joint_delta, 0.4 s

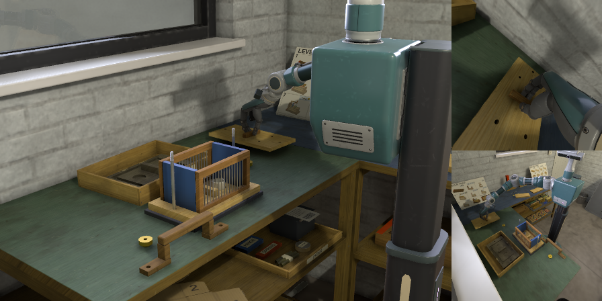R joints 78 67 -102 60 97 -28 0, 613 -541 903, 5 -2 -100, 99 -13 5, 11, tips 15 33 124, 23 59 125, 6 59 125, -10 40 58, -21 39 53. Torso joints 751. Base. Camera -316 1100 1486, 50 -80 -33, -85 -53 -1

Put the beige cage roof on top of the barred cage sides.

R590547526584416393567489t502519493i498489496m500491496r499501499l500501499 B500500500
